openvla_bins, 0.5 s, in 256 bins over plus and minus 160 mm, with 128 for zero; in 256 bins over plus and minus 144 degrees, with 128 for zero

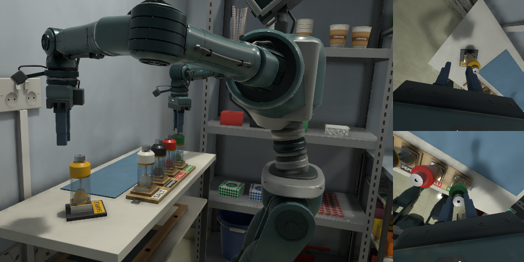R -69 -10 1201, -4 98 17, -42 -17 89, 25. L -303 16 723, -5 98 18, -24 -19 95, 36. Base. Camera 369, 5 -98 -18

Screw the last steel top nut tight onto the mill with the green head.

128 133 129 128 133 129 1 128 128 128 128 128 128 83 128 128 128
